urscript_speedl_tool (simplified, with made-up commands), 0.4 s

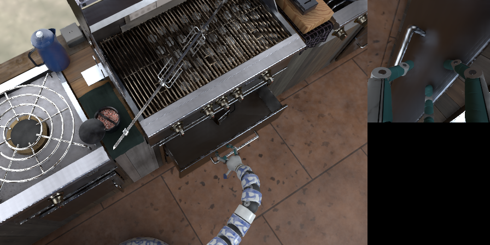R 244 1819 457, -44 58 69, -29 -82 50, 69, tips 0 -43 147, 37 21 147, -36 21 147. Camera 2313, 1 94 33, 100 -1 0

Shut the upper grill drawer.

speedl(in_tool([0.000, 0.121, 0.170, 0.00, 0.00, 0.00]), a=5)
rq_move(123)
set_thumb([0.000, 0.000, 0.000])
set_index([0.000, 0.000, 0.000])
set_middle([-0.003, 0.002, -0.001])
